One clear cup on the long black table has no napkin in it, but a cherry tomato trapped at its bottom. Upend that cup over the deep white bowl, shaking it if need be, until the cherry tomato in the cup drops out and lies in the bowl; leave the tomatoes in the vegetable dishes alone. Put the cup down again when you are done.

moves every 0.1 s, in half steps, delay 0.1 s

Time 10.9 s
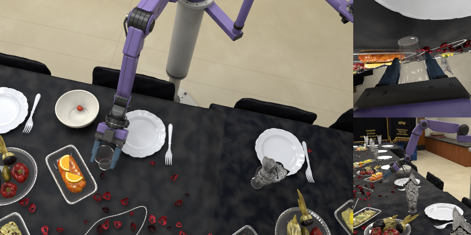C560 R475780356476557422596499471058e500686430

hold
hold
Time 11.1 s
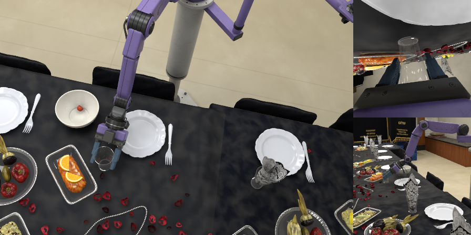C560 R475781355476557421596500471058e499688430

R502502500500500500535
hold
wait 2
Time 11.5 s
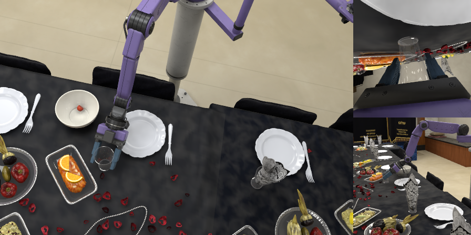C560 R475781355476557421596500471060e500688430

R500498500
hold
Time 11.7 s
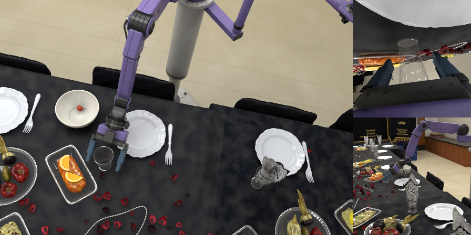C560 R475781356476557422596500471093e500688430

R502492510
R507478528
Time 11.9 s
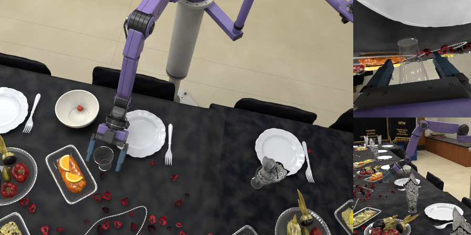C560 R475781356476557421596500471093e500688430

R511464542
R514454552
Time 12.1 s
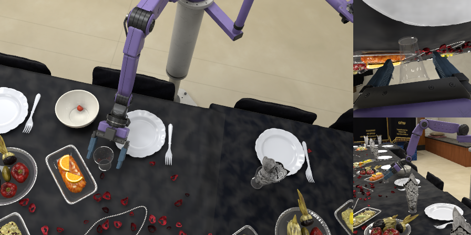C560 R476778358476557421596500471093e500685430

R518448555
R518442555
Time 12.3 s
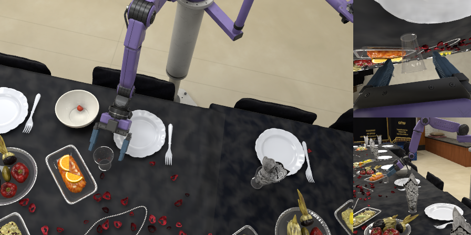C560 R478773364476557421596500471093e500678432

R514444550
R511448542
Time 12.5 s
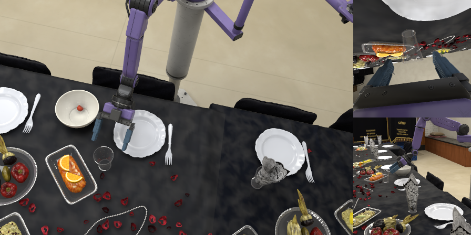C560 R480767371476557421596500471093e501670436

R509462530
R504482514
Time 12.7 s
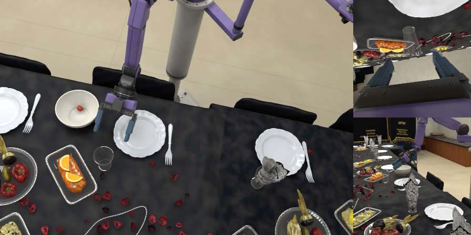C560 R481761375476557421596500471093e501664439

hold
hold
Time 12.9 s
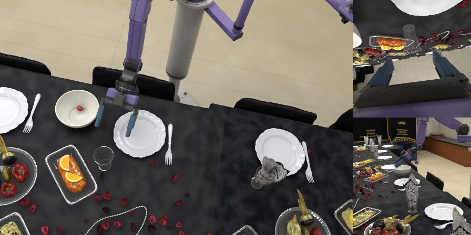C560 R482759377476557421596500471093e502661440

hold
hold
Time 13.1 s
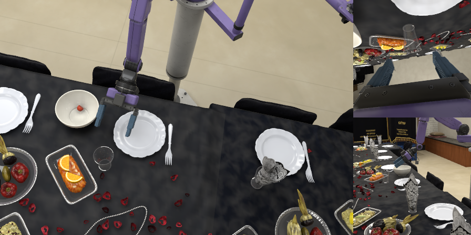C560 R482759377476557421596500471093e502661440

hold
hold
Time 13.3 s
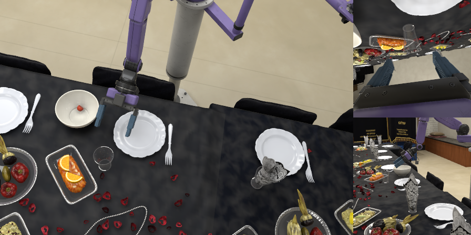C560 R482759377476557421596500471093e502661440

hold
hold
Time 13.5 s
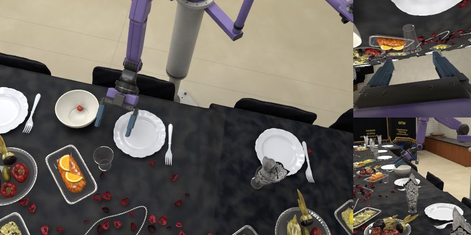C560 R482759377476557421596500471093e502661440

hold
hold
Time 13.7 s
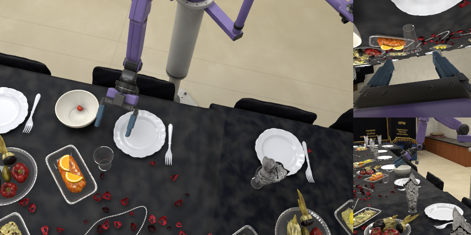C560 R482759377476557421596500471093e502661440

done
